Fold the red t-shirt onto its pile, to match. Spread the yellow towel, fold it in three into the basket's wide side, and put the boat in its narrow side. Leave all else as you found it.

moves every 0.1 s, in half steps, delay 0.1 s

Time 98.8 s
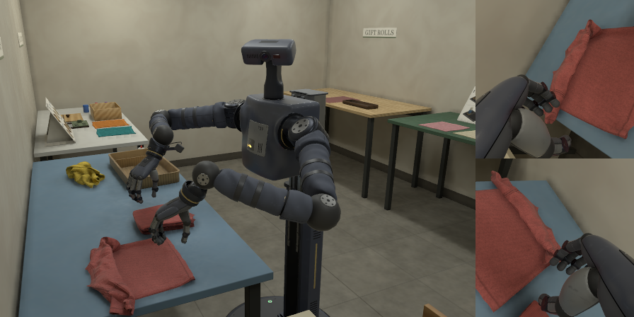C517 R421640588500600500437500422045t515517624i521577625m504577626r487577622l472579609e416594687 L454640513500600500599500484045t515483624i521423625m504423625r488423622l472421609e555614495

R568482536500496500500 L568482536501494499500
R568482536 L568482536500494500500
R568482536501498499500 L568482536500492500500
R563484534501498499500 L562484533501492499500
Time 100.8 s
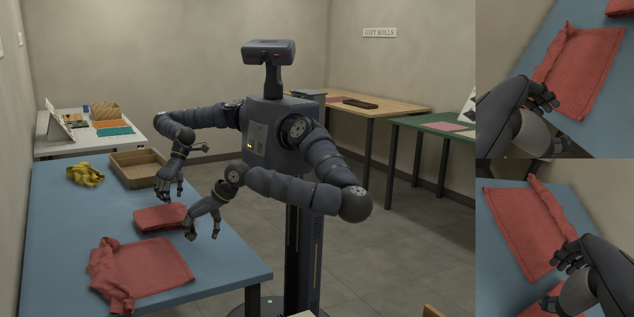C517 R436649595501600501449501414043t515518624i521576625m504576626r487576622l473578609e417599691 L469649524500600500598500481043t515482624i521424625m504424625r488424622l472421609e568613496

R471576480499484501500t500501500m500499500 L464576503500516500500t500499500i500501500m500501500e466540510
R470578479500484500500 L463576501500516500500
R470574479500484500500 L465574500499514501500
R482562486 L479562500499510501500
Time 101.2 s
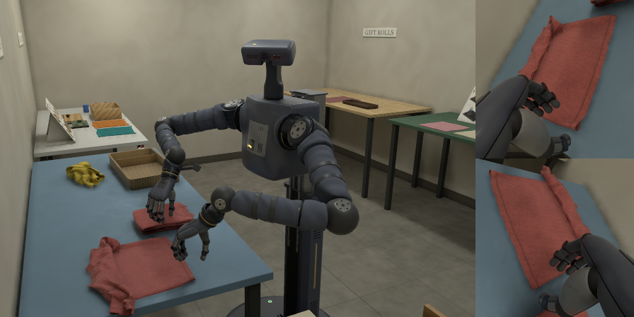C517 R430666590500600501461501408042t515518624i521575625m504575625r487576622l473578609e418606690 L461666525500600500595500469042t515481624i521425625m504425625r488424622l472422609e561622499

R496548496 L493548501
R503542503499500501500 L501542501
R501538501 L503540500
R500530500 L501530501
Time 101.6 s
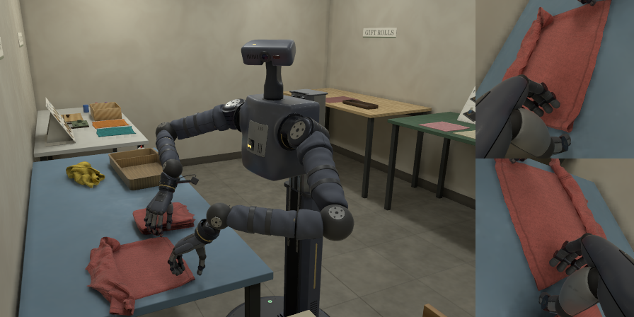C517 R429676590500600500462500408042t515518624i521575625m504575625r487576622l473578609e420611689 L460676525500600500595500467042t515481624i521425625m504425625r488424622l472422609e560626501

R500520500 L500518500
R500514500 L500512500
R500510500 L500512500
R500506500
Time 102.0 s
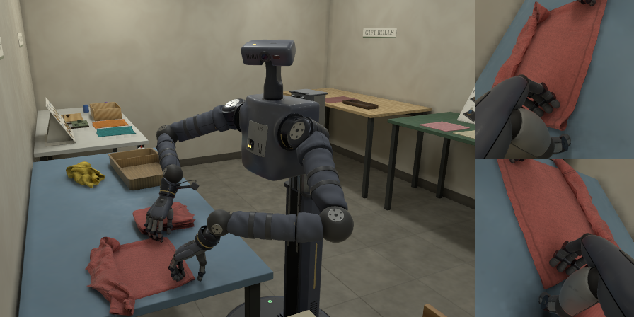C517 R429680590500600500462500408042t515518624i521575625m504575625r487576622l473578609e420613689 L460680525500600500595500468042t515481624i521425625m504425625r488424622l472422609e560627502

hold
Lm500499500
hold
Rm500501500 Li501499500
hold
L500502500m500499500
R499502501
Rm499500500 L500502500
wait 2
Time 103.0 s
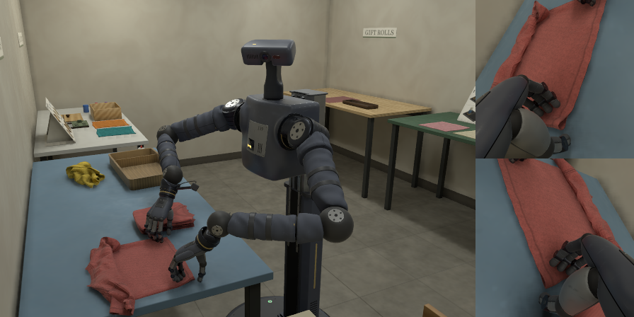C517 R429680590500600500462500408042t515518624i521575625m503575625r487576622l473578609e420613689 L460680525500600500595500468042t515481624i521425625m504425625r488424622l472422609e560628502

Li499500500
Rt500504500i500495500m500495500r500495500l500494500 Lt500495500i500505500m500504500r500505500l500506500
hold
Rt500504500i500495500m501495500r500495500 Li500505500m500505500r500505500
Rt500504500i500494500m501495500r500495500l500495500 Lt500496500i500505500m500504500r500505500l500505500
Rt500504500m500495500r500495500l500495500 Lt500496500i500505500m500504500r500505500l500505500
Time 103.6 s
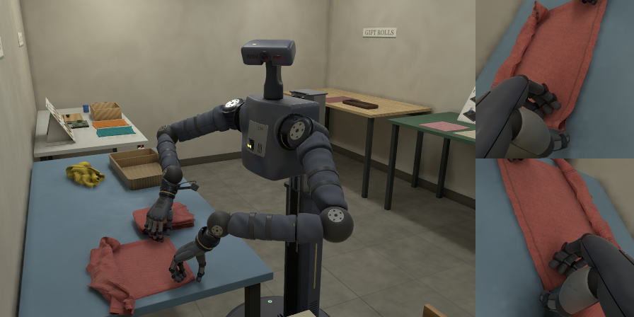C517 R429680590500600500462500408033t515522624i521571626m504570625r487571622l473573609e420613689 L460680525499600500595500468033t515477624i521429625m504429625r488429622l472428609e560628502

Rt500504500i500494500m500495500r500495500l500495500 Lt500496500i500505500m500504500r500505500l500505500
Rt500504500i500494500m500495500r500495500l500495500 Lt500496500i500505500m500504500r500505500l501505500
Rt500504500i500494500m500495500r500495500l500496500 Lt500496500i500505500m500504500r500505500l501505500
Rt500504500i500494500m500495500r500495500l500496500 Lt500496500i500505500m500504500r500505500l500505500
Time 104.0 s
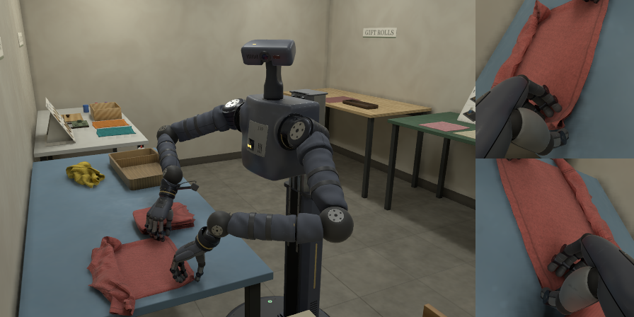C517 R429680590500600500462500408023t515527624i521564626m504564625r487565622l473566609e420613689 L460680525499600500595500468023t515472624i521434626m504434625r488435622l472434609e560628502

Rt500504500i500493500m500495500r500495500l500496500 Lt500496500i500506500m500504500r500505500l500505500
Rt500504500i500493500m500495500r500495500l500496500 Lt500496500i500506500m500504500r500505500l500505500
Rt500505500i500492499m500495500r500495500l500496500 Lt499495500i500506500m500504500r500505500l500505500
R500502500t500505500i500492499m500495500r500494500l500496500 Lt499495500i500507499m500504500r500505500l500505500
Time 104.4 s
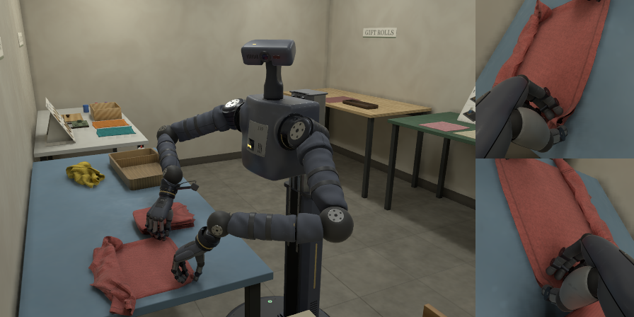C517 R429680590500600500462500408012t515531624i521558626m504558625r487559622l472561609e420613689 L460680525499600500595500468014t516468624i521439626m504439625r488441622l472440609e560628502

Rt500505500i500492499m500495500r500494500l500496500 Lt500495500i500508499m500504500r500505500l500505500
Rt500505500i500493499m500495500r500494500l500496500 Lt500495500i499508499m500505500r500505500l500505500
Rt499505500i500493498m500494500r500494500l500495500 Lt500495500m500505500r500505500l500505500
Rt499505500m500494500r500494500l500495500 Lt500495500i499507499m500505500r500505500l500505500
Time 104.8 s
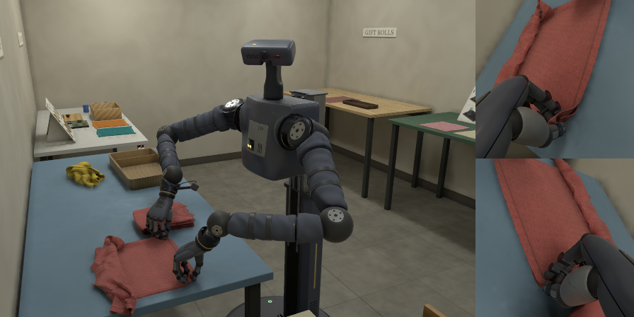C517 R429680590500600500462500408000t516537625i521551626m504553626r487552622l472556609e420613689 L460680525499600500595500468003t515463625i521445626m504444625r488447622l472446609e560628502

Rt500506500m500495500l500495500 Lt500493500i500507499m500505500r500505500
Rt500508499l500495500 Lt500491499i500503499m500506500
Rt500509499m500497499 Lt500496498m500506499
Rt500509499i499499500 Lt500491497i499506498m500503498
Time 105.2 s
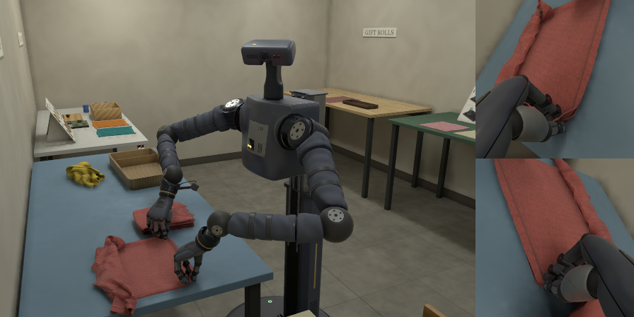C517 R429680590499600500462500408000t515539626i522548625m504549627r487547622l472550609e420613689 L460680525499600500595501468001t515462626i521446626m504446627r487452622l472450609e560628502

Rt502519492i498492497m501493496 Lt502476491i499515495m500506496
Rt504534483i497482492m501489494 Lt504462482i498522491m501509494
Rt506542477i497476488m501488493 Lt506456476i497525488m501512494
Rt507540478
